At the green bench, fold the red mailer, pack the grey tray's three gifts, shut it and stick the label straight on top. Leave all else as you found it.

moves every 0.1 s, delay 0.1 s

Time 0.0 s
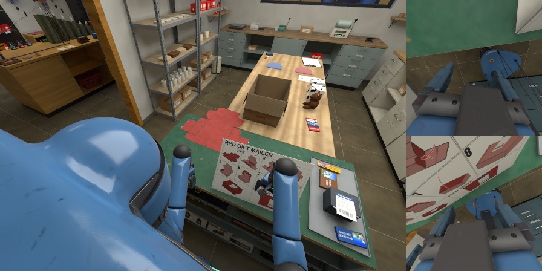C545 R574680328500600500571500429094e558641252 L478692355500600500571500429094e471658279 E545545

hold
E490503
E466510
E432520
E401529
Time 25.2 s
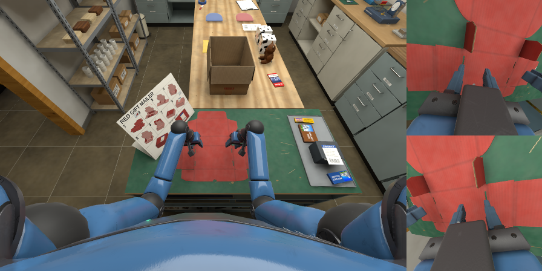C558 R542695348476596513597525500045e555652259 L489695347525596513597475500045e452652262 E500558

R524513457496499492500 L476513456496501508500
R524516457497499493500 L476516456496501507500
R523517457497499494500 L477516457497501506500
R520515463497500495500 L480515463498500505500
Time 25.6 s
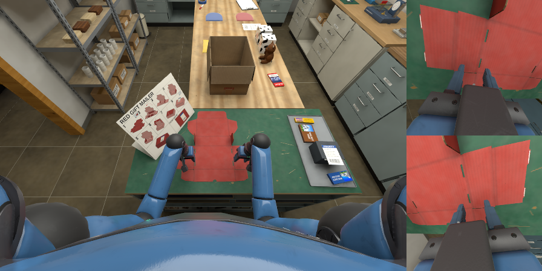C558 R552701328486599508599514501045e554654242 L479701328514599507599486500045e447654245 E500558

R515511472498500496500 L485512472498500504500
R508507485 L492506485
L498502497499500501500
L500501501
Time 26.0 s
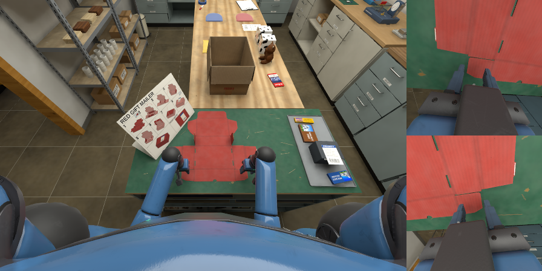C558 R558705318491599506600509500045e553653236 L474705318509599506600491500045e445654239 E500558

hold
hold
hold
hold
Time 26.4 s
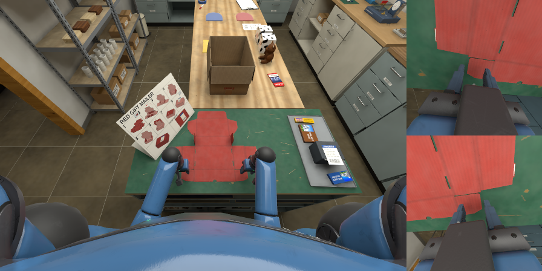C558 R558705318491599505600509500045e553653236 L474705318509599505600491500045e445654239 E500558

R500499499 L500500499
hold
L500500500
hold
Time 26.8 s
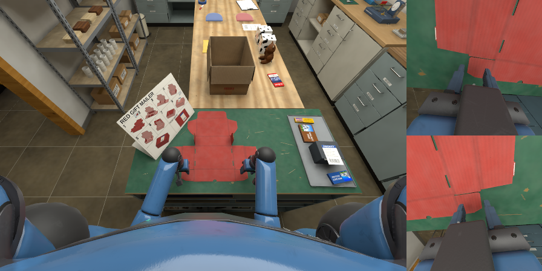C558 R558705318491599505600509500045e553653236 L474705318509599505600491500045e445654239 E500558

hold
R500507500 L501507499
R500515500500500499500 L502515500
R500518500 L502517500
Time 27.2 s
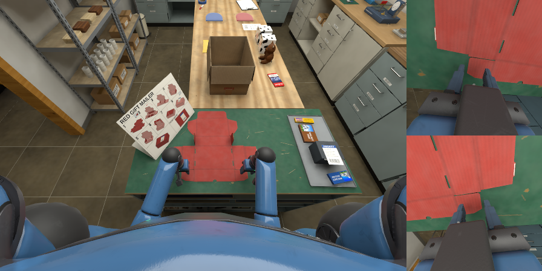C558 R558707318491599505600509500045e553653236 L474707318509599505600491500045e445654239 E500558

R500516500 L503516500
R497509500 L505510500
R494503499 L507502500
R492501499 L509501500501500500500
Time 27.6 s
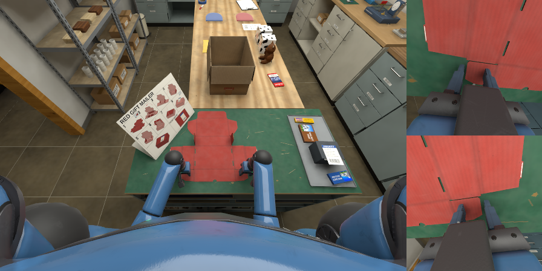C558 R557712318492600505600508500046e553653236 L475712318508600505600492500046e445654239 E500558

R491501500 L508500501
R493498500 L506498501
R494495500 L506494501
R494491500 L507489500
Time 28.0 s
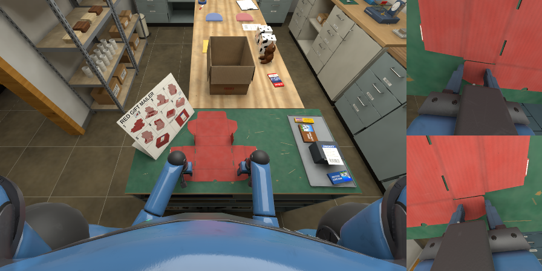C558 R556712318494600505600506500049e554653235 L477712318506600505600493501049e445654240 E500558

R492487500500500503495 L508486500500500497495
R490485500 L510484500
R488484500500500505500 L513483501500500495500
R483481500500500511488 L517480501500500490500
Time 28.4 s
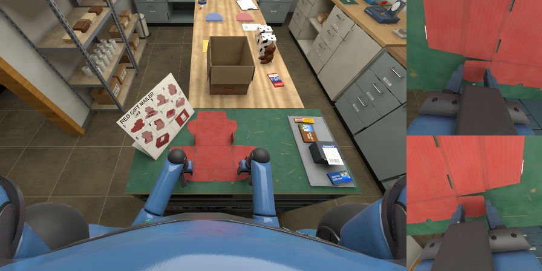C558 R554706318494600505600506501048e554653236 L478706318506600505600494500048e445654241 E500558

R477479500500500516476 L523479501500500484475
R467485500500500521500 L532483501500500479500
R460496500499500524488 L540494501500500476481
R461510500499500522500 L539509501499499479500
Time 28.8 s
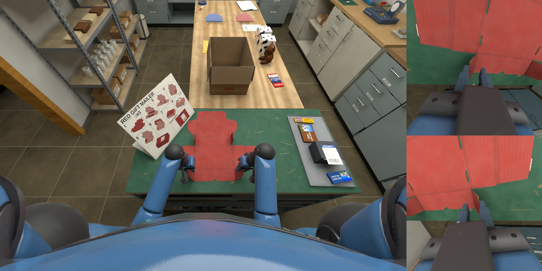C558 R545695320472596506596528501017e554654239 L488695319528596506596472500017e446654243 E500558

R466520500499501517500 L534519501499499483500
R474525501500500510500 L527524501500500490500
R482522500 L518522500501500496500
R489520498 L510521499
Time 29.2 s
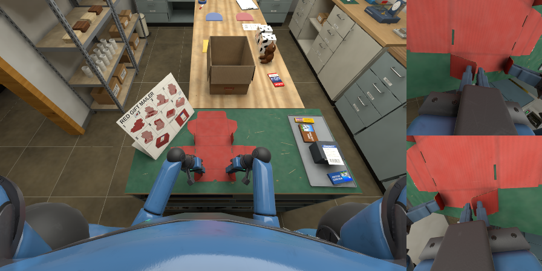C558 R531703318454589504589546501015e554653235 L501703317546589505589454501015e445654240 E500558

R496518498 L503518499
R500512499 L499511500
R501505500 L498505501
R502504500 L498504501
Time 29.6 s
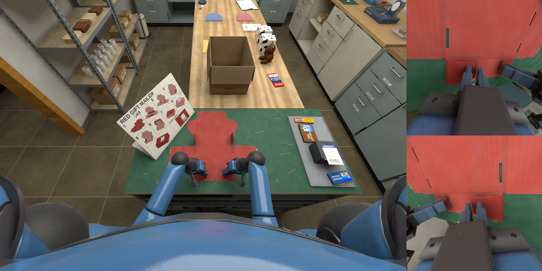C558 R530709318454588505589546501014e554653236 L503709318547588506588453500014e445654241 E500558

R502505500 L498504501
R503506500 L497505501
R503504500499500500504 L496504501500500501505
R504492500499500498500 L495492502500500503500
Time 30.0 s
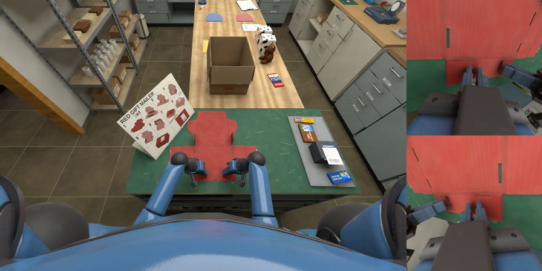C558 R530709319453588505588547501012e554654236 L503709318548588506588452500012e445654242 E500558

R505476500500500496507 L495479504500501505512
R504460501500500496500 L497471509503507505500
R503455500500497495509 L498473514506515505520
R505466499503486493500 L499483520509523505500
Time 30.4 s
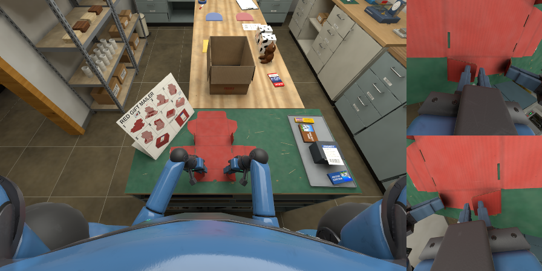C558 R532697318457590505590543501026e554653236 L501700320542590505590458492031e447654245 E500558

R508482498505475493512 L500493525511529504511
R509493499506469492500 L501499528512533503500
R510499500506466491512 L501501529513535502510
R511501500506464491500 L502502529513535502500
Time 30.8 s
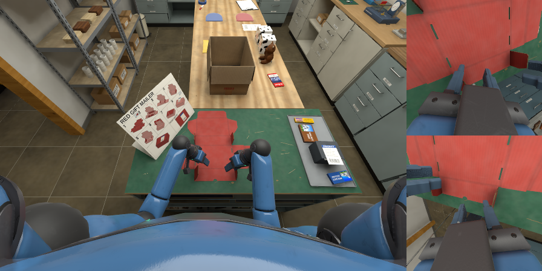C558 R535690317468595498587530539047e554654242 L501697332539592502578468446052e451653258 E500558

R511502498506463491512 L505503527513535503503
R511503498507463491500 L514505524513533503500
R511503499507463491512 L523507521512531502500
R511503499507462491500 L535511518511528502500
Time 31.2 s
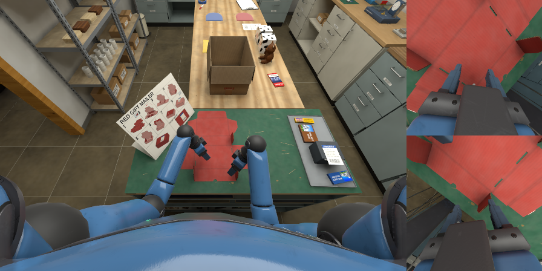C558 R540691317484599494555514583071e554654243 L506699343536593500540484410059e457649270 E500558

R511503500507463491508 L543513516510525502496
R510503501506468493500 L540512513509521501500
R508502501504476494500 L531509509507516501500
R504501500502487496500 L517505504504509500500
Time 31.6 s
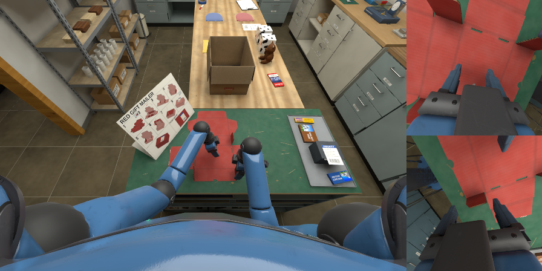C558 R544692317498600499507502600084e554654241 L522705350534594500505498400059e466644280 E500558

R500500499501495499500 L505501501
R499499499 L499500499500500500500
hold
L500500500
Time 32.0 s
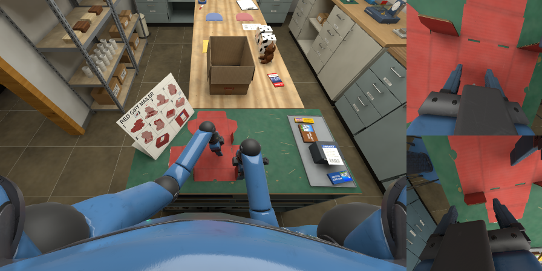C558 R545692317500600500499500600084e555654240 L525706351534594500500500400055e467643281 E500558

hold
hold
hold
hold
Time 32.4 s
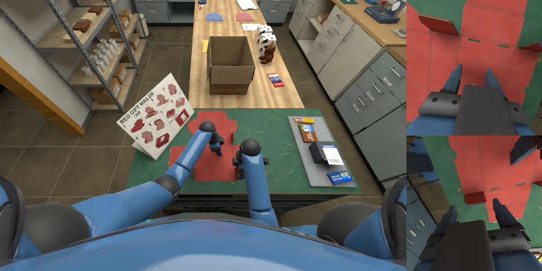C558 R545692317500600500499500600084e554654240 L525706351534594500500500400055e467643281 E500558

hold
hold
hold
L500500501
hold
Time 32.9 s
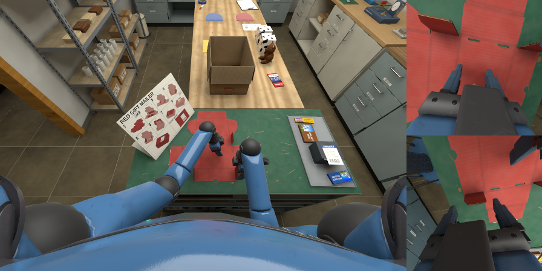C558 R545692317500600500499500600084e555654240 L525706351534594500501500400055e467643281 E500558

hold
hold
R500507500 L500504500
R500515501 L500510500
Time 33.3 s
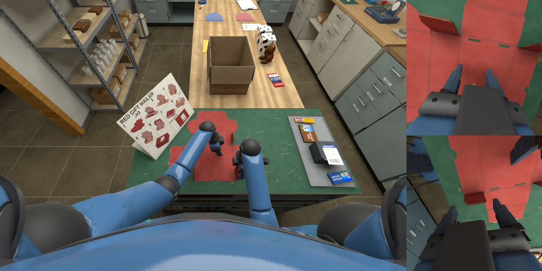C558 R545693317500600500499500600084e555654240 L525706351534594500501500400055e467643281 E500558

R501521501 L500514501
R501523502 L500516501
R501521502 L500515501
R500517502 L500513501
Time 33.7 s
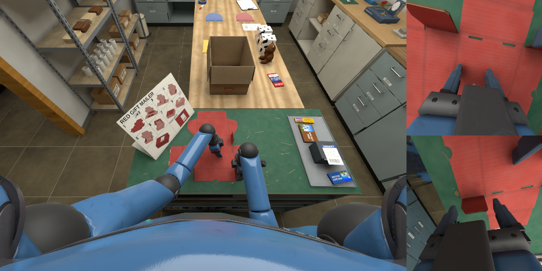C558 R546703318500600500499500600084e555654240 L525711352534594500500500400055e468642283 E500558

R500510504
R501504509 L500514501
R501502512
R501502511
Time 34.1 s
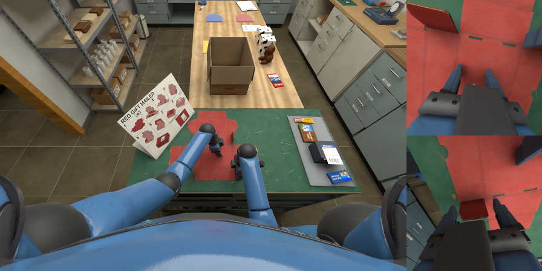C558 R546705321500600500499500600084e555654243 L525711353534594500500500400055e468642285 E500558

R500499509
R500495509
R500492512
R500490515
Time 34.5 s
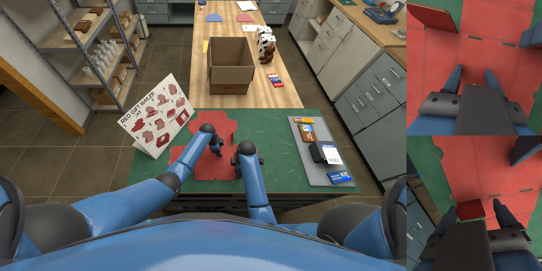C558 R545703323500600499499501600086e555654246 L525711353534594500501500400055e468642285 E500558

R500490517 L500514500
R501490519
R501491521
R500493523
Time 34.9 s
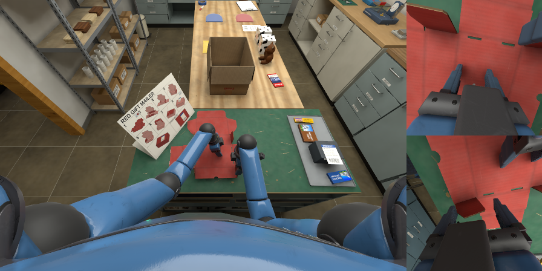C558 R545699328500600499499501600086e554654252 L525711354534594501501500400054e468642285 E500558

R500496524
R500499524502500500495
R500501524
R500505524
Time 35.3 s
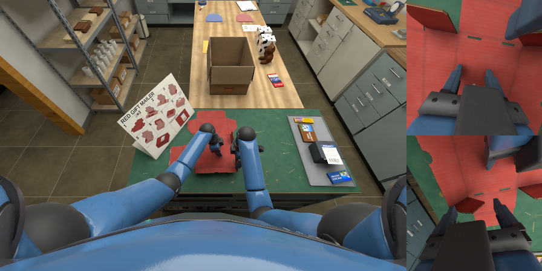C558 R545696336501600498499502600086e553653260 L526711354534594501501500400054e468642285 E500558

R500509524
R500513522503500501492
R500516517
R500516512
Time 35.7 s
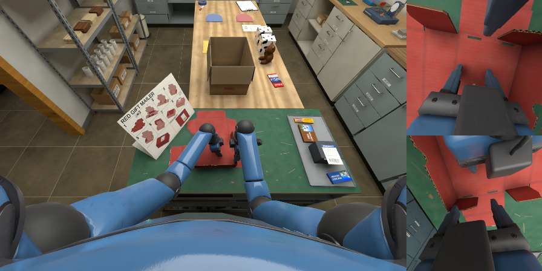C558 R545697344500600499499501600074e552651267 L526711353534594501501500400054e468642285 E500558

hold
R501513502502501500500
hold
hold
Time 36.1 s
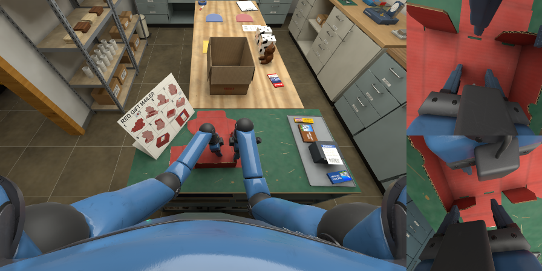C558 R545697346501600498499502600075e552651269 L526711354534594501501500400054e468642285 E500558

L498500494500500500496
L495484490500500500488
L495463490500499500500
L494453486500499500484
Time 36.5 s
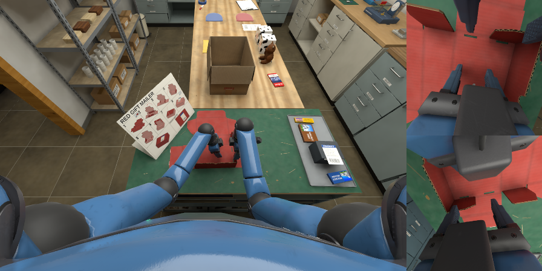C558 R545697345501600497499503600075e552651268 L524703349534594501502500400044e465645279 E500558

L495461475500499500500
L498474466500499500497
L501489460
L503502459
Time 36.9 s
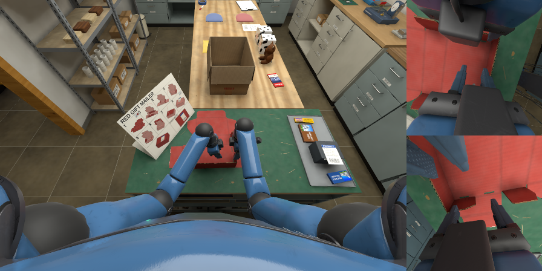C558 R545697345501600497499503600075e552651268 L522691335534594502504501400036e461650267 E500558

L507516473
L510526490499501500492
L511531500
L511531503499500500494
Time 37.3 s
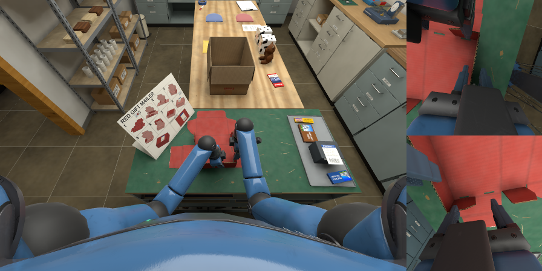C558 R545697345501600497499503600075e552651268 L526700327534594501503501400028e459651262 E500558

L510527502
L507520502
L504511502
hold
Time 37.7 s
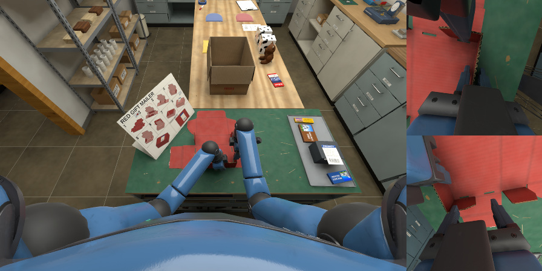C558 R545697345501600497499503600075e552651268 L529709327534594501503500400022e461651263 E500558

hold
L500501502500500500478
hold
hold
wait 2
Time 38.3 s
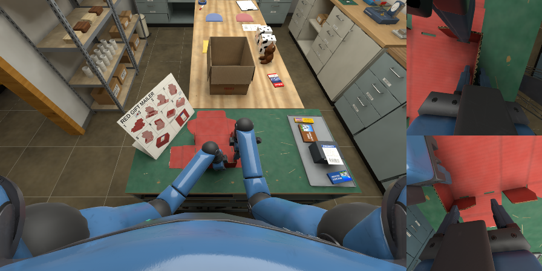C558 R545697345501600497499503600075e552651268 L529709327535594502503501400010e461651263 E500558

hold
hold
R501512501
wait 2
R501506501 L500503501
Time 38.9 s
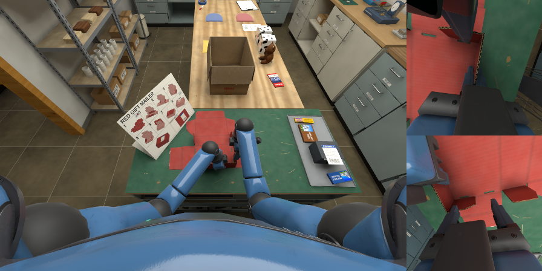C558 R545697345500600497499503600075e552651268 L529709327535594501504499400007e461651263 E500558

R501499501 L500505501
R501490503 L500507501
R500484507502500500504 L500508501
R500488521 L500509501
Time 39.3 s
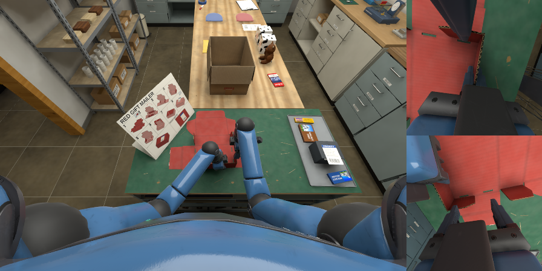C558 R545693346500600500499500600075e552651268 L528709327534594502503500400007e460651263 E500558

R501496537501499500507
R501500547
R501502550500499500500
R501502544
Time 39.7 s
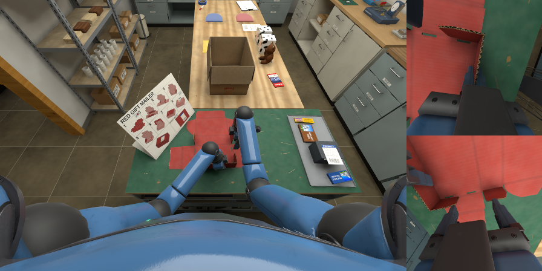C558 R545692364500600500498500600082e551644285 L529709327534594502503500400007e460651263 E500558

R501502533500499500500
R501501518
R501500507500500500503
hold
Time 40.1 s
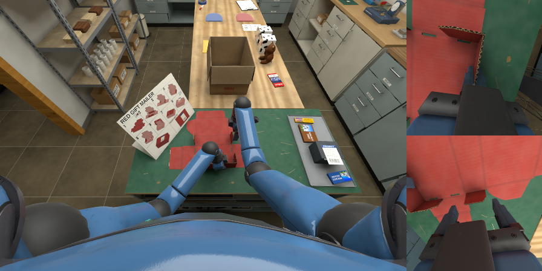C558 R545692372501600500497500600082e551639293 L529709327534594502503500400007e460651263 E500558

hold
hold
hold
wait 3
R501503503
